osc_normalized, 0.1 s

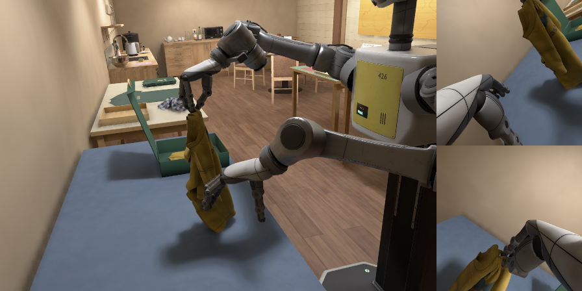R 708 -16 404, 21 1 -98, 98 -1 21, 0, tips 17 38 133, 26 51 135, 6 53 136, -11 51 132. L 669 274 233, 15 -8 -98, -85 49 -17, 104, tips 9 10 133, 25 -112 135, 6 -113 135, -11 -113 131. Base. Camera 833 927 649, -19 -91 -36, -97 22 -7

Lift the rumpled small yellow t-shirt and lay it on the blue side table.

[-0.012, -0.016, 0.093, -0.006, -0.034, 0.035, 1.00, 0.000, 0.000, 0.000, 0.000, 0.000, 0.000, 0.000, 0.000, 0.000, 0.000, 0.000, 0.000, 0.000, 0.000, 0.000, 0.000, 0.000, 0.000, -1.00, 0.000, 0.000, 0.000, 0.000, 0.000, 0.000, 0.000, 0.000, 0.000, 0.000, 0.000, 0.000, 0.000, 0.000, 0.000]
